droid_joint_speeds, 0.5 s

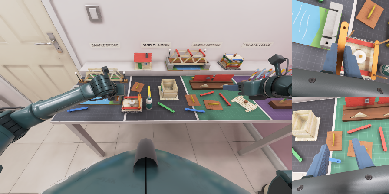R joints 113 96 -115 126 -114 43 27, 464 -373 211, 75 16 -64, 21 -98 0, 44. L joints 56 40 -66 117 -150 88 67, 517 151 122, 64 3 -77, 3 -100 -1, 13. Torso joints 386. Base. Head 0 46. Camera 110 0 512, 69 0 -72, 0 -100 0

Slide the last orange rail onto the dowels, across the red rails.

[0.00, 0.00, 0.00, 0.00, 0.00, 0.00, 0.00, 0.60, 0.00, -0.12, -0.04, -0.12, -0.05, -0.04, -0.02, 0.93, 0.000, 0.000, 0.000, 0.000, 0.00, 0.00]
